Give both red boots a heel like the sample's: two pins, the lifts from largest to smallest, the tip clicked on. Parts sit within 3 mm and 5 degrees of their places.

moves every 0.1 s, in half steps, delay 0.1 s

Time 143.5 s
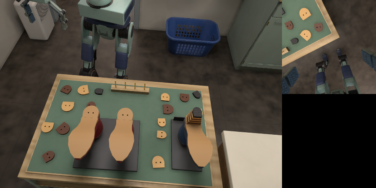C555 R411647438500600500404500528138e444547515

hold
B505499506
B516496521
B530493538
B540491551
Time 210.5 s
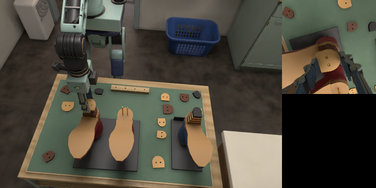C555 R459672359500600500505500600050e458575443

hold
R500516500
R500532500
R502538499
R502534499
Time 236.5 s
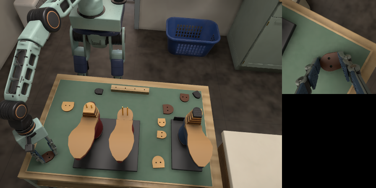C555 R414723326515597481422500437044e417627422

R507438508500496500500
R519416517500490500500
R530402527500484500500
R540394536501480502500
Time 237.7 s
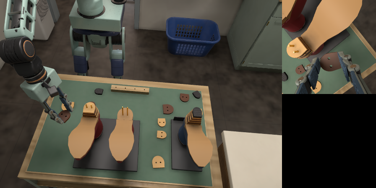C555 R444667349522597490461499408044e423578442

R595474539502460499500
R582494528502466499500
R565508519502472499500
R540514513502482499500
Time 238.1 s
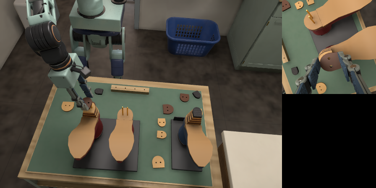C555 R461663356523597496486500401044e427575443

R520514507500492500500
R505508501
R502502499
hold
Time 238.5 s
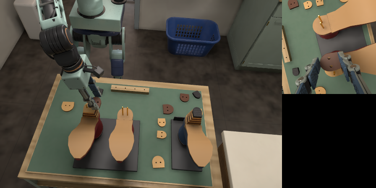C555 R467665358524597499495500400044e429576441

hold
R491502501
R479504501
R472506500
R473506502
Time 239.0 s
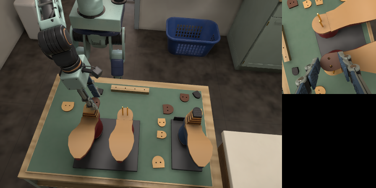C555 R464666358524597499494500400044e427576442

R479508503500498500500
R485508502
R493510500
R496510500
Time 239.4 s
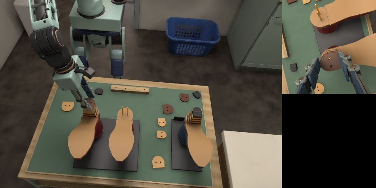C555 R460667358524597499495500400044e426577442

R498508501
R500508500
R500512500
R500514500
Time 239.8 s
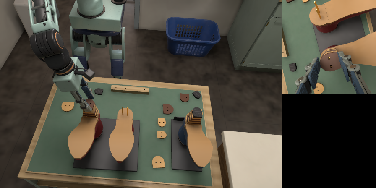C555 R460670358524597499495500400044e425577442

R500508500
R500502500
hold
hold
R500514500
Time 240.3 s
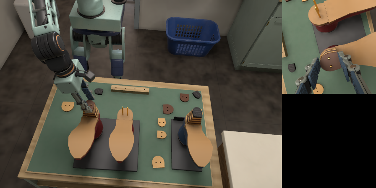C555 R460671358524597499495500400044e425577441

R500524500500500500512
R500518500
R500506500
hold
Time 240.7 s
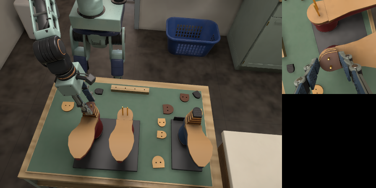C555 R460675358524597499495500400057e425579440

hold
hold
R500494500
R500486500
R500470500
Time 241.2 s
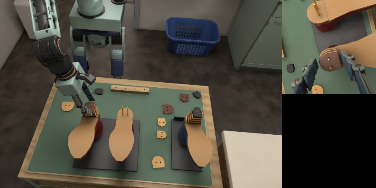C555 R460674358524597499495500400057e425578441

R500456500
R501444502
R501438502
R499448503
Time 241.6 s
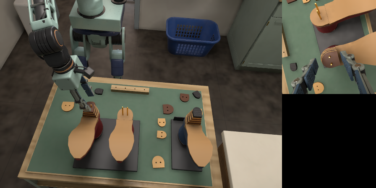C555 R460665358524597499495500400057e426576443

R500462500
R500480500
R500492500
hold
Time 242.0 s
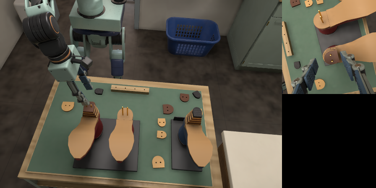C555 R460656359524597499495500400057e427573445

hold
hold
B500501500
B500504500
B500508500
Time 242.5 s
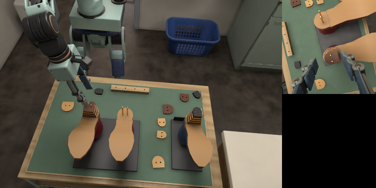C555 R460656359524597499495500400057e427573445

B500512500
B500516500
B500520500
B500523500
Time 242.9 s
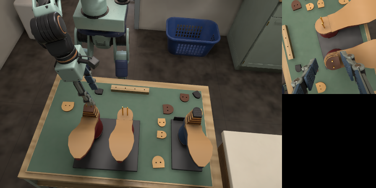C555 R467656358524597499495500400057e434573444

B500526499
B500529499
B500531500
B500533500
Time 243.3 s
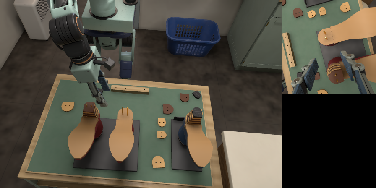C555 R480656357524597499495500400057e446573443

B500536500
B500536500
B500537500
B500537500
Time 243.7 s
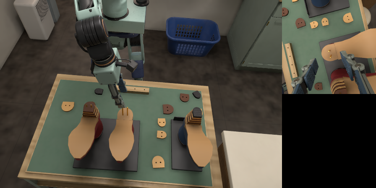C555 R496656356524597499495500400057e463573442

B500537500
B500537500
B500536499
B500534499
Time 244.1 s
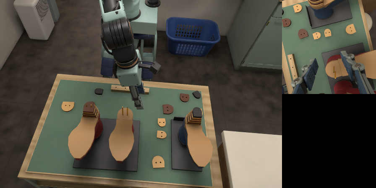C555 R512656355524597499495500400057e479573441

B499532500
B499530500
B500527500
B501524500
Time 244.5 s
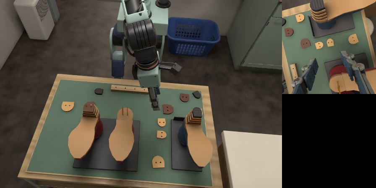C555 R525656355524597499495500400057e492573441

B500520500
B500517500
B500513500
B500510500
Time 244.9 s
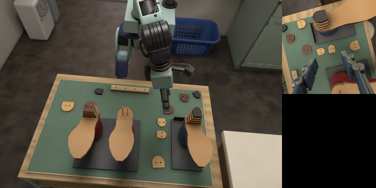C555 R532656354524597499495500400057e499573440

B500505500
hold
hold
hold
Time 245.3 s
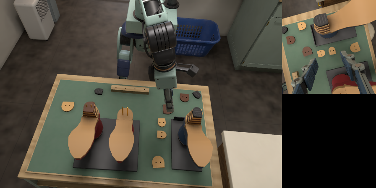C555 R534656354524597499495500400057e501573440

hold
R498496501500504500500
R492494502500512500500
R480492505501528502500
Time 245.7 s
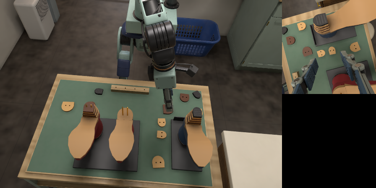C555 R533655354524597498491500400057e501572441

R468492510499544503500
R455494515500562504500
R442496520502578503519
R433498521502584503500
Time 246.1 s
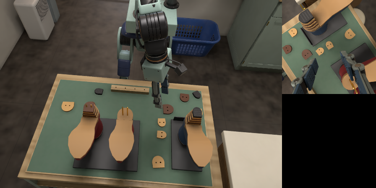C555 R524654357518598489447500415057e502564450

R427502522504588502500
R427504525504590502500
R427506525504590502500
R424508524505590501500
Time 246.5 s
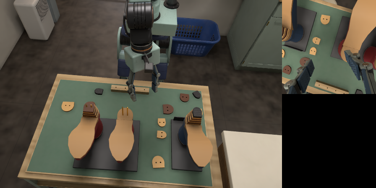C555 R507655363506598482405500468076e506558458

R420510527505590501500
R419512528505590501500
R420512527504590500500
R419516528504590500500
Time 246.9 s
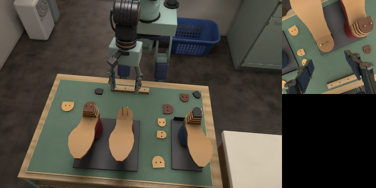C555 R492657368496599485404500528076e507557460

R419520528505590497500
R419522528503590498500
R419524528503590498500
R419528528502590496500
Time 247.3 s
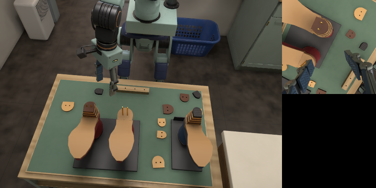C555 R471662375490599494452500588076e506560456

R419532525502588496500
R418536526501590497500
R420540527501590497500
R422546525498590497500
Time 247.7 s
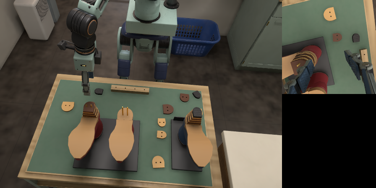C555 R453670381492600502519500598076e501566449

R423554523498590497500
R424562522498588497500
R426572521496590498500
R431582520495588499500
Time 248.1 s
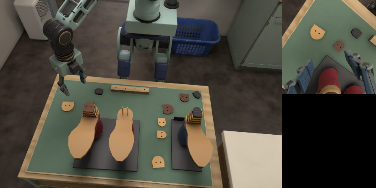C555 R437684386498600504577499563076e493575441

R434590518495586499500e455554471
R445596514496574500500e457556474
R458594508496560500500e467556476
R474580506496540500500e476546479
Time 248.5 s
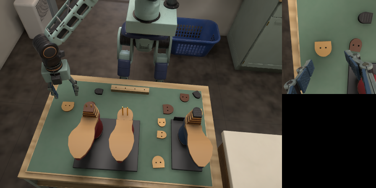C555 R425702389500600502599499516076e485585436

R485562502497522502500e484534484
R494544501498512501500
R498526501
R500510500
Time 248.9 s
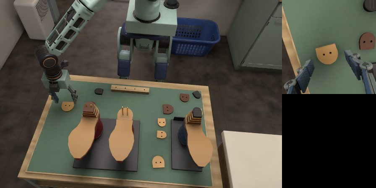C555 R422715390501600500600499499076e481595432

hold
hold
hold
R498510504
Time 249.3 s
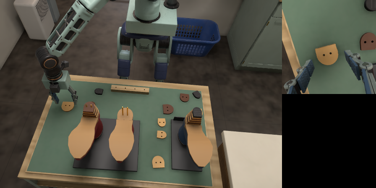C555 R422715390500600500600500499076e481595432

R496522505
R496532505
R497534502
R498528501
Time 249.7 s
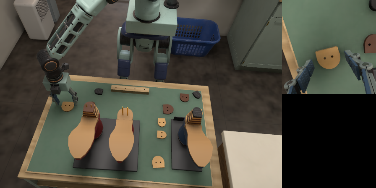C555 R421721391500600500600500499076e479598431

R500522500
R500512500
R500506500
hold
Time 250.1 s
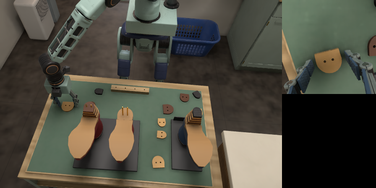C555 R421725391500600500600500499076e478600430

R500502500
R500500500501500502471
hold
hold
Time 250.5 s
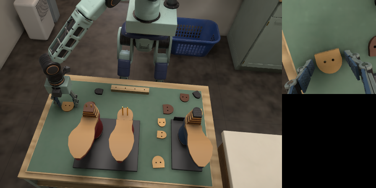C555 R421725391500600500600500499065e479600430

hold
hold
hold
hold
